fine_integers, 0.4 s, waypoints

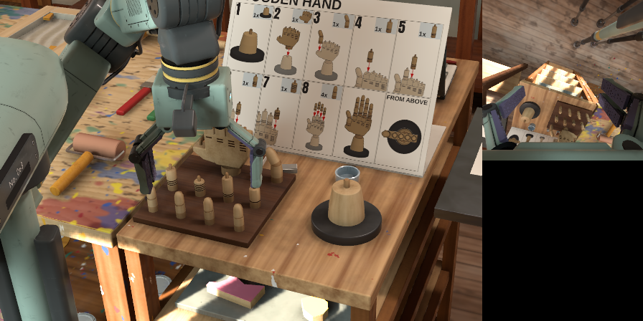R 232 -316 260, 0 0 -100, 0 100 0, 120. Base. Camera -579 -461 799, 84 10 -53, 8 -100 -6
23249,-31589,25953,3,31409,6,11994,0,0,0

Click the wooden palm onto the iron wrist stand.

23306,-31571,25941,1,31416,1,11997,-610,-3327,0
